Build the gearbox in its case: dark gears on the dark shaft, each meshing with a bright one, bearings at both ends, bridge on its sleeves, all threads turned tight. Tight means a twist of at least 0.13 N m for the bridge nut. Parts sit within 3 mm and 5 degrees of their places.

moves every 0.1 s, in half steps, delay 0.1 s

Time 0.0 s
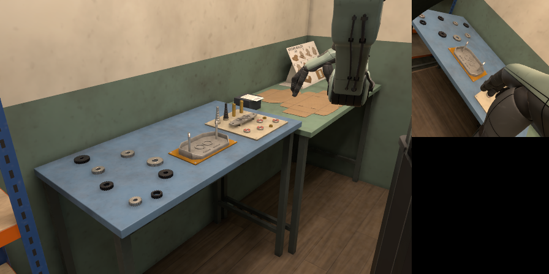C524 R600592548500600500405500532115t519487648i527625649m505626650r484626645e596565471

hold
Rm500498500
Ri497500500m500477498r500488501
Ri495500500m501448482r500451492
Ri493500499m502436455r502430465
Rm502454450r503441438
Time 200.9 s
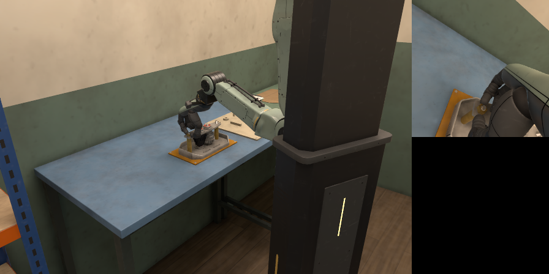C524 R486630545499600500441499581011t523536628i523580631m508552589r487549580e561592459

R479502522
R464500506
R466500483
R470498469
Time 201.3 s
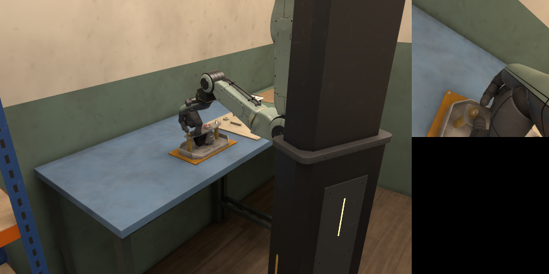C524 R484631550500600500442500581011t519535629i523576630m508552589r487549580e558593463

R489500469t505503498
R513502475
R534502495t500501500
R541498514
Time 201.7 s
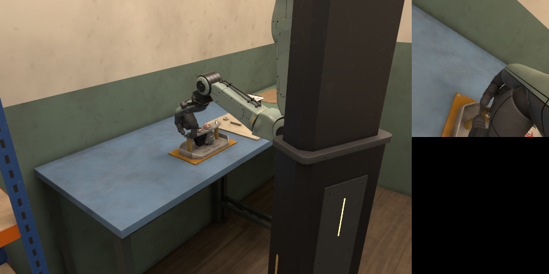C524 R482631543500600500442500581009t523537628i523576630m508552589r487549580e561592460

R531500529t499499501
R510502532
R482502524
R465500511
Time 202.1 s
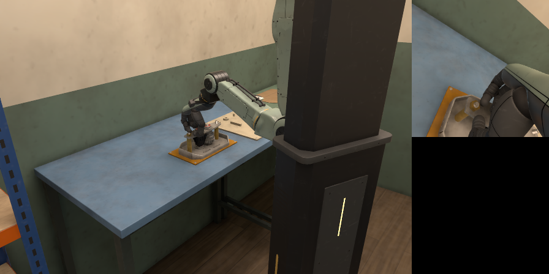C524 R487631548499600500441500581009t522536629i523577630m508552589r487549580e560592460

R465500488
R469498471
R488498467t505504498
R510500473t503504498
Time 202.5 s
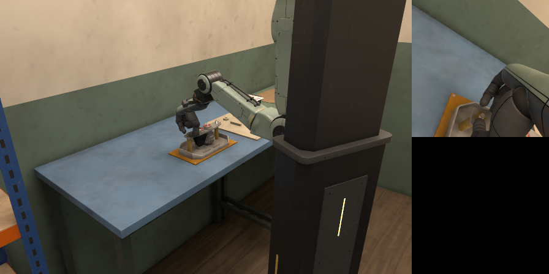C524 R481631547500600500442500581012t521534630i523576630m508552589r487549580e559593463

R530502490t501501499
R539500510
R534500528t499499501
R518502532
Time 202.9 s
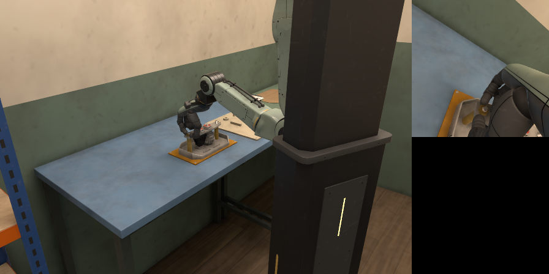C524 R484631544499600501441499581010t523537628i523580631m508552589r487549580e562592459

R492502514
R472500492501498498500
R479500489501478498500
R493500496500456500500
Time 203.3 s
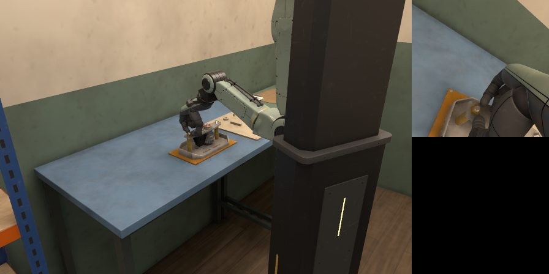C524 R485631548500600500441500581009t522536629i523576630m508552589r487549580e560592461

R500500500499446502500
R501498503499442502500
R498498503500440500500
R497500501500438500500
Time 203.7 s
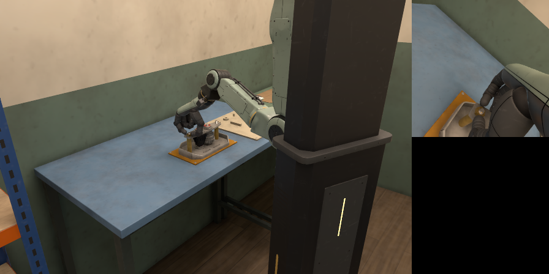C524 R483631547500600500418500558009t522536629i523576630m508552589r487549580e556593464

R497500501498432499500
R499500502498424499500
R499498502497440501500
R499498502497472501500
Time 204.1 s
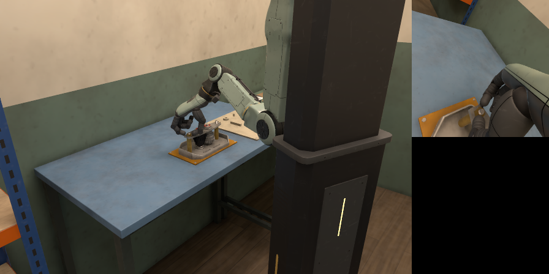C524 R483631547500600501401500510009t522536629i523576630m508552589r487549580e549593475

hold
R501500498
hold
R502500501500500500500
